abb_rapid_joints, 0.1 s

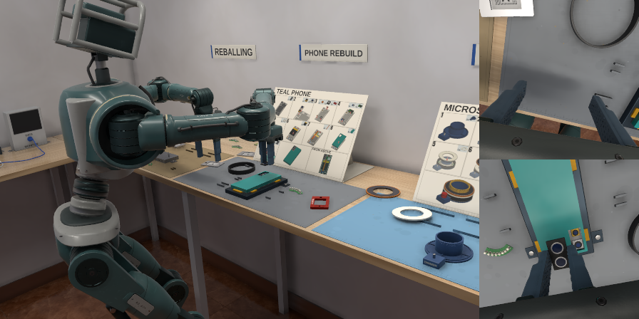R joints 87 10 -87 74 -93 91 45, 505 -2 905, -1 0 -100, -33 94 1, 23. L joints 87 50 -89 127 -92 90 101, 355 165 904, 1 0 -100, 41 -91 0, 84. Torso joints 347. Base. Camera -77 -1322 1380, 33 89 -31, 93 -37 -8
T_ROB_R: MoveAbsJ [87.1,10.1,-87.4,74.3,-92.7,91.4,44.9], vmax, fine, tool0;
T_ROB_R: g_MoveTo 22.8;
T_ROB_L: MoveAbsJ [87.4,49.6,-89.2,126.5,-92.4,90.1,100.9], vmax, fine, tool0;
T_ROB_L: g_MoveTo 84.4;
Set_torso [346.6];
Set_base [0.0,0.0,0.0];

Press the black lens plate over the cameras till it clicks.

T_ROB_R: MoveAbsJ [85.7,6.8,-88.3,72.7,-94.1,89.7,45.9], vmax, fine, tool0;
T_ROB_R: g_MoveTo 0.0;
T_ROB_L: MoveAbsJ [87.1,56.5,-88.9,130.8,-92.2,90.4,98.2], vmax, fine, tool0;
